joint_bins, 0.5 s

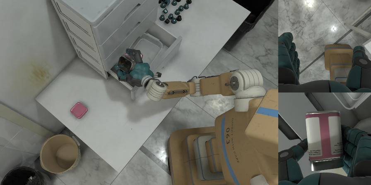R joints 15 18 124 -40 -99 -100, 514 -489 249, 45 -80 -40, 33 57 -76, 66, tips 0 -49 180, 43 43 183, 14 43 183, -14 43 183, -43 43 183. L joints 54 15 63 18 -114 99, 657 242 126, 0 0 -100, 0 -100 0, 156, tips 0 97 180, 43 -93 183, 14 -93 183, -14 -93 183, -43 -93 183. Torso joints 479. Camera 507 95 1477, -3 -32 -95, -100 9 0

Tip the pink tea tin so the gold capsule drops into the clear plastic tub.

91 195 147 183 106 110 83 128 128 128 128 128 128 128 128 128 128 128 128 128 128 128 128 128 127 128 129 128 255 128 128 128 128 128 128 128 128 128 128 128 128 128 128 128 128
